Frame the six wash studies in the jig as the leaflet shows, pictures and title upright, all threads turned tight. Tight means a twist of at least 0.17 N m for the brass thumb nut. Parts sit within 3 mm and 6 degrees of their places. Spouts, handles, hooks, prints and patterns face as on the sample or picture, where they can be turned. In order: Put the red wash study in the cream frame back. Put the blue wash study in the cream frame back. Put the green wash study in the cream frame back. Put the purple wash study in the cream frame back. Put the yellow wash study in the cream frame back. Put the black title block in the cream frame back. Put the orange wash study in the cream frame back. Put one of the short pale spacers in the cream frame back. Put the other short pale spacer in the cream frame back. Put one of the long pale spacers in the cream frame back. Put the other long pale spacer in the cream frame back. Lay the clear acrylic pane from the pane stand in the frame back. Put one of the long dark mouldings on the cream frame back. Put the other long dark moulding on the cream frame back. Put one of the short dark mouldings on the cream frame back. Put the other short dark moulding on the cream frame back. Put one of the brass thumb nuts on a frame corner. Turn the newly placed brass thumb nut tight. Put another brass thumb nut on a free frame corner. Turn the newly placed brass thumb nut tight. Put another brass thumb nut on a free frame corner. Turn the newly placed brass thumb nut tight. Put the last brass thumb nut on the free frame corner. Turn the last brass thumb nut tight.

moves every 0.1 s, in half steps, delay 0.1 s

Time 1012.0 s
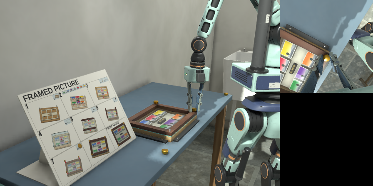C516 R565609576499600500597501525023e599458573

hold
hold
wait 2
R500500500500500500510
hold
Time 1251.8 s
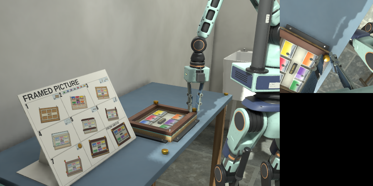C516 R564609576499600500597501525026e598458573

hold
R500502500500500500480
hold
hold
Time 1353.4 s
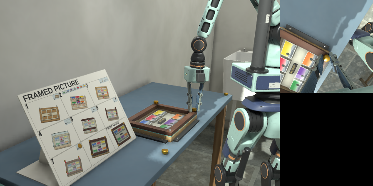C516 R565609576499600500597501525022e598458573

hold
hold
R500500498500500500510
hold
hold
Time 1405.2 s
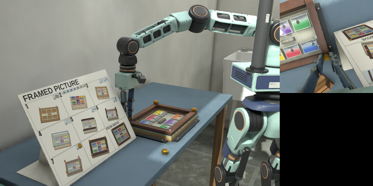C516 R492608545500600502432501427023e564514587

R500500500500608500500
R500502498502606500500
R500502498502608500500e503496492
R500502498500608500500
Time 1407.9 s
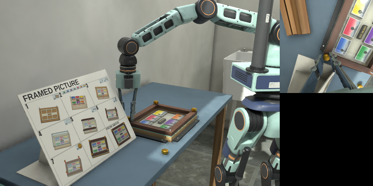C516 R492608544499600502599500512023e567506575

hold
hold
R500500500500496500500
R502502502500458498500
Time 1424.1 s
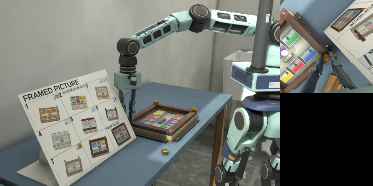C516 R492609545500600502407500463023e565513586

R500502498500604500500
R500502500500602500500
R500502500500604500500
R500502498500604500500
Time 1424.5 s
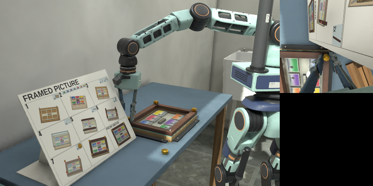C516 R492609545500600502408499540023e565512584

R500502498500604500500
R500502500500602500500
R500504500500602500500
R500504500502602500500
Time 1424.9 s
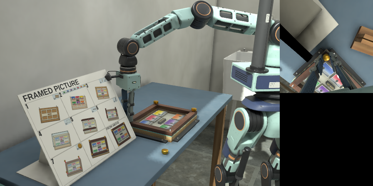C516 R492609544500600502463498593023e565509582

R500504500502604500500e501498490
R500504500502602500500
R500504500502596500500
R500504500502590500500
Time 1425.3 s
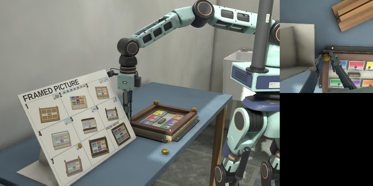C516 R492609544500600502538498593023e566508580

R500504500502576500500
R500504500502564500500
R500504502500550498500
R500504502500538498500
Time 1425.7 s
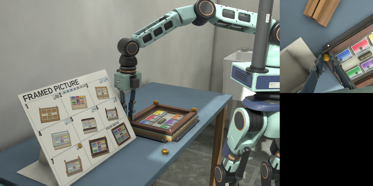C516 R492609544500600502580499561023e567507577

R500504502500524500500
R502504500500512500500
R502504500500508500500
hold
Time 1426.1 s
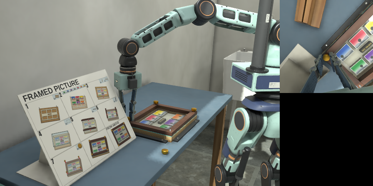C516 R492609544500600502588499548023e567507577

R500504502502504500500
R500504502500506498500
R500504502500504498500
hold
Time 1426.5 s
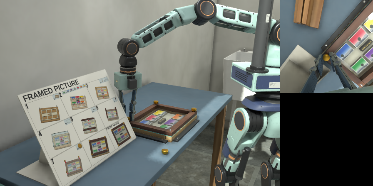C516 R492609544500600502590499545023e567507577

hold
R502504502502530500500
R502504502502556500500
R502504502500542500500
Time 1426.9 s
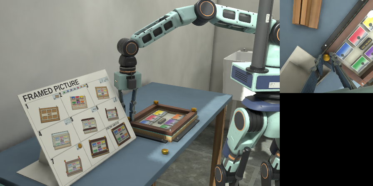C516 R492609544500600502595500531023e567507575

R502504502500516500500
hold
hold
R500500500500500500500
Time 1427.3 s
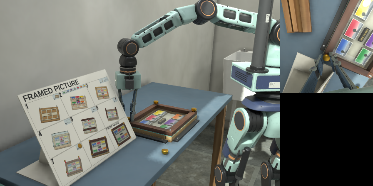C516 R492609544500600502598500519022e567506575

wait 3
R500500500500500500510
R500500500500500500509
hold
hold
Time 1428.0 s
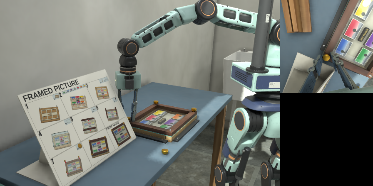C516 R492609544500600502598500519032e567506575

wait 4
R500502502
R498502502500502500500
hold
R500502502
hold
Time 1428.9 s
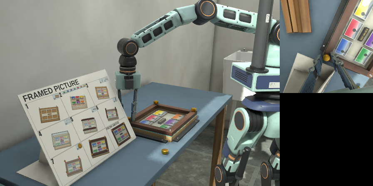C516 R492609544500600502598500518032e567507575

hold
R500494502
R502484502500498500500
R505470505500488500500
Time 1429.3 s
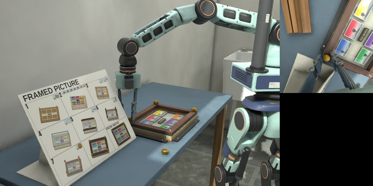C516 R492607545500600502598500519032e567505576

R513464510500472500508
R524472518500450500500
R537488522500430500500
R550498516500416500500
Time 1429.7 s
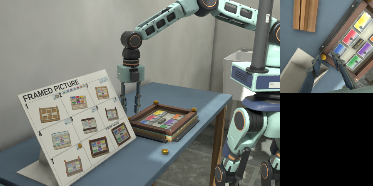C516 R497602548499600502586500552040e570495581

R558498503498408498500
R557498482498406498500
R552500465500408498500
R545500454500408500500e501496506
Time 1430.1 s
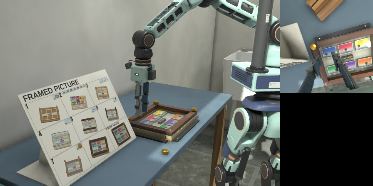C516 R509602546500600502532499595040e572488587

R536500447498406500500
R530498446498408498500
R529500444500408498500
R527500441500406500500
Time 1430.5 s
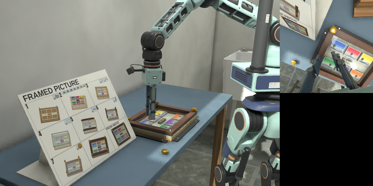C516 R516602534500600501463499593040e572489586

R523500441498408500500
R521500438498408500500
R519500438498408500500
R517498438498406502500
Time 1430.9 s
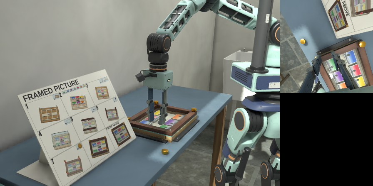C516 R521602520500600501412500547040e570493581

R515500438498406502500e491530478
R515500438498406502500e492532474
R515502440500408502500e495532469
R513504441500410502500
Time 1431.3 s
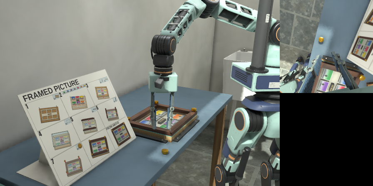C516 R524602507500600501402500478040e569500575

R513510441498410502500
R509524453498422502500
R507538465498442502500
R503538478498464500500
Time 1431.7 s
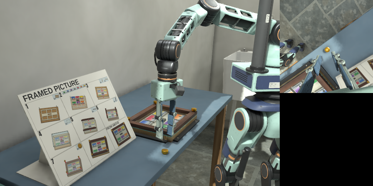C516 R527607496500600500430500428040e568508568

R501528490500482500500
R500514498
hold
hold
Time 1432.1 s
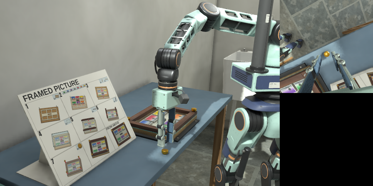C516 R527611495500600500436500423040e568511566

hold
R498506500498502500500
R498516500498504500500
R500530500
R500536500
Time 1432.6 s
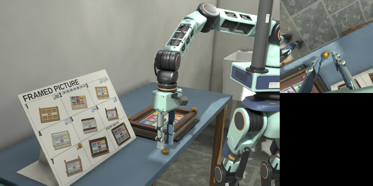C516 R527615495500600500435500424040e568513566

R500532500
R500520500
R500508500
hold
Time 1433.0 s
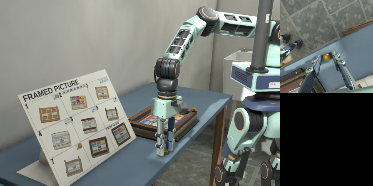C516 R527619495500600500435500424040e568516565

hold
R500500500500500500472
hold
hold
hold
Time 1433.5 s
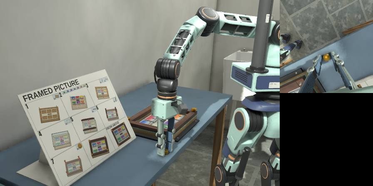C516 R527619495500600500435500424024e568516565

hold
hold
hold
hold
R500486500
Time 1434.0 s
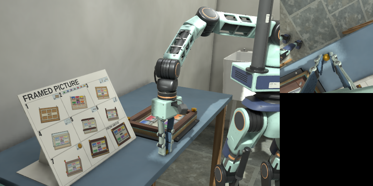C516 R527619495500600500435500424023e568516565

R500470502500498500500
R504444515500488500500e498466526
R512426530500472500500e497450546
R520426554500450500500e498442568
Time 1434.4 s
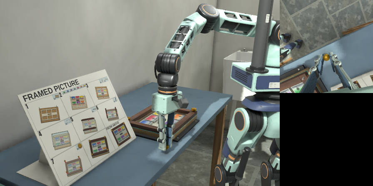C516 R527611497500600500440499420023e567508571

R530442573502434498500
R532468584502426498500
R532490582502428498500
R525510562502444498500
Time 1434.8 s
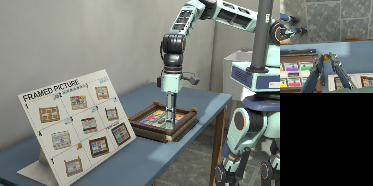C516 R534601513500600501485501401023e568498589

R517520537500464500500
R508522517500482500500
R503516507
R500510500
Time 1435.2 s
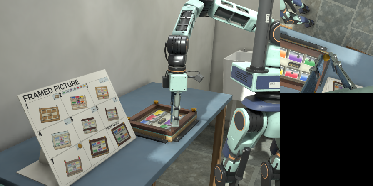C516 R537604520500600501509501400023e568499594

hold
hold
hold
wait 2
R496500501
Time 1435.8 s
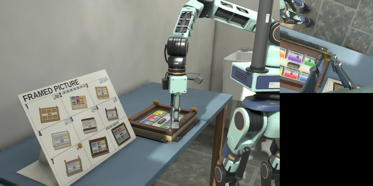C516 R537605520500600501509501400023e568499594

R491502503
R490504502
R490502502
R490504502
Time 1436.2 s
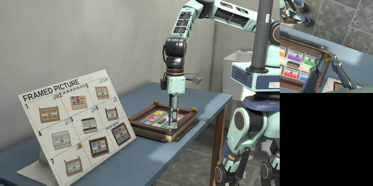C516 R535606521501600501509501400023e567500593

R490506502
R491508503
R496508501e496512501
R500510500
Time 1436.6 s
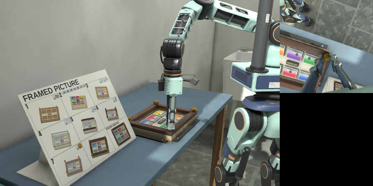C516 R533607521501600501509501400023e567502594

R500512500
R500510500
hold
R500500500
hold
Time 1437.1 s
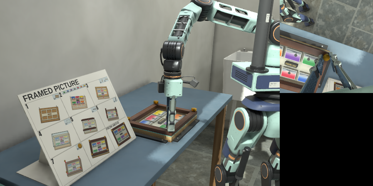C516 R533609521501600501509501400023e567503593

hold
hold
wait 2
R500502500502544500500
R500502500502590500500
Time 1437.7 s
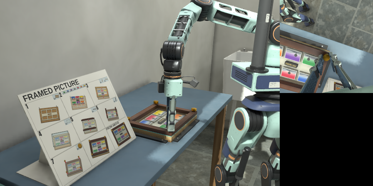C516 R533609521500600501496501400023e567502593

R500502500502606500500
R500502500502606498500e506482485
R500504500502608498500
R500504500502608498500
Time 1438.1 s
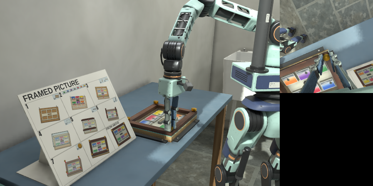C516 R533609521500600501425500434023e568497590

R502504500502608498500e507482481
R502504500502606498500
R502504500502608498500
R502504500503608496500
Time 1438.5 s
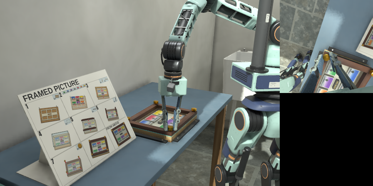C516 R533608521499600501400499509023e571492585

R502506500503608496500
R502506500502606498500e508486475
R502506500502610498500
R502506500502608498500
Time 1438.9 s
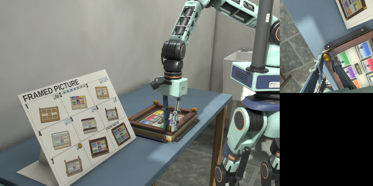C516 R533608521500600501438499579023e573487580

R504506501502608498500
R504508501502606498500
R504508501502608498500
R504508501502608498500
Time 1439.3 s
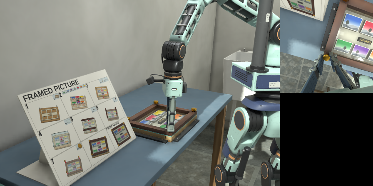C516 R533608521500600501515499599023e576483573

R504508501502608498500e512494471
R504510501502608498500
R504510501502608498500
R504510501503606496500
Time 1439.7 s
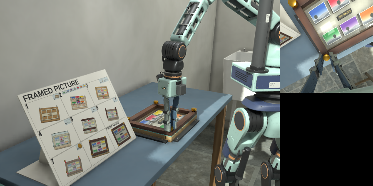C516 R533608521499600501582500557023e580480567

R504510503503606496500
R504510503502600498500e510500473
R504510503502564498500e502504486
hold
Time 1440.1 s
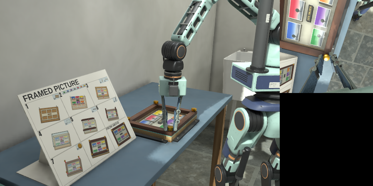C516 R533608521500600500600500493023e583479562

hold
R504510501502500498500
hold
hold
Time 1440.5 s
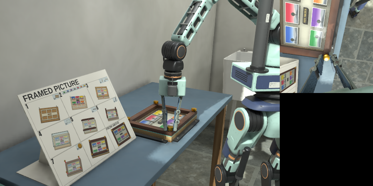C516 R533608521500600501600501491023e583479562

R500500500500500500500
hold
hold
hold
R500500500500500500510
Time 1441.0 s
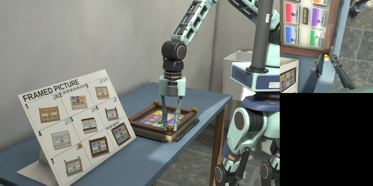C516 R533608521500600501600501491023e583479562

R500500500500500500509
hold
hold
R500502500500496500500
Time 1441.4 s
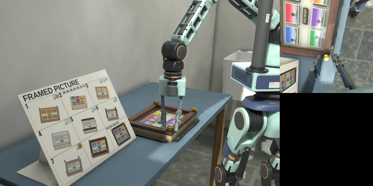C516 R533608521500600501600501491032e583479562

R502504500500458498500
R502508500500410498500
R502506500500388500500
R502502500498384500500
